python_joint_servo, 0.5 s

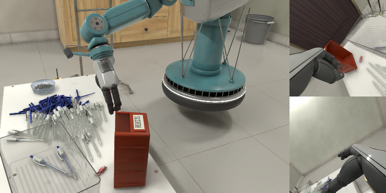R joints 23 31 -36 141 -7 -46 108, 519 -42 699, 35 88 -31, 93 -37 0, 96, tips 15 -12 123, 21 106 124, 4 106 125. L joints 71 21 21 29 140 75 -101, 594 590 448, -13 -3 -99, 20 -98 0, 5, tips 16 -40 124, 21 -64 125, 4 -56 125. Torso joints 20. Camera 653 1207 824, -22 -85 -48, -97 23 3
right.servo_j([0.396, 0.536, -0.622, 2.466, -0.119, -0.808, 1.877])
right.gripper.move(0.096)
right.move_thumb(0.015, -0.012, 0.123)
right.move_index(0.021, 0.106, 0.124)
right.move_middle(0.004, 0.106, 0.125)
left.servo_j([1.242, 0.369, 0.373, 0.510, 2.451, 1.305, -1.763])
left.gripper.move(0.005)
left.move_thumb(0.016, -0.040, 0.124)
left.move_index(0.021, -0.064, 0.125)
left.move_middle(0.004, -0.056, 0.125)
torso.move(0.020)

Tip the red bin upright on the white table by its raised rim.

left.servo_j([1.242, 0.375, 0.382, 0.681, 2.480, 1.368, -1.977])
left.gripper.move(0.035)
left.move_thumb(0.015, -0.022, 0.125)
left.move_index(0.021, -0.072, 0.126)
left.move_middle(0.004, -0.072, 0.125)
